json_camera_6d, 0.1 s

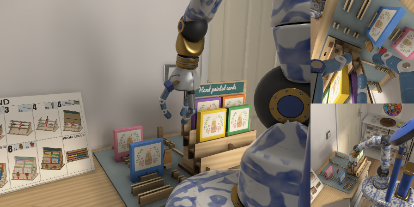R 70 35 650, -10 91 41, -46 -40 79, 41, tips 0 -29 147, 25 14 146, -25 14 146. Base. Camera 382, -1 -98 -19
{"arm": {"position": [0.070, 0.035, 0.650], "rotation": [-0.885, 0.110, -0.452, -0.455, -0.405, 0.793], "gripper": 0.041, "thumb": [0.000, -0.029, 0.147], "index": [0.025, 0.014, 0.146], "middle": [-0.025, 0.014, 0.146]}, "base": [0.000, 0.000, 0.000]}

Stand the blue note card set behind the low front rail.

{"arm": {"position": [0.025, 0.061, 0.664], "rotation": [-0.882, 0.102, -0.459, -0.462, -0.375, 0.804], "gripper": 0.041, "thumb": [0.000, -0.029, 0.147], "index": [0.025, 0.014, 0.146], "middle": [-0.025, 0.014, 0.146]}, "base": [0.000, 0.000, 0.000]}
